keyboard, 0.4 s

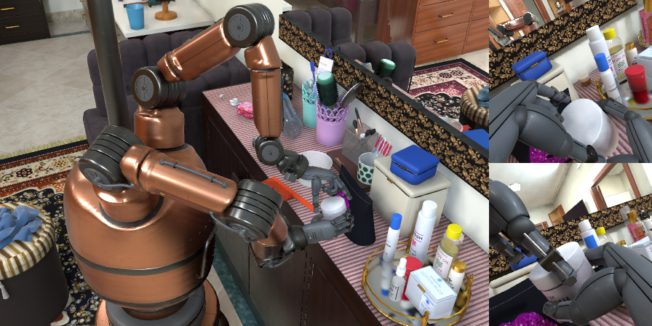R 233 859 1006, 59 8 80, 77 -36 -53, 47, tips 13 10 104, 18 69 105, 4 69 105, -10 72 102. L 217 823 1005, 33 88 -35, -93 23 -29, 55, tips 12 7 104, 13 -85 105, 5 -36 62, -8 -34 55. Camera 979, -1 57 82, 100 1 0

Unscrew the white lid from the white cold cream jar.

R> d2 r1 s2 k3 l4 x15 L> f1 s1 i8 e8 l4
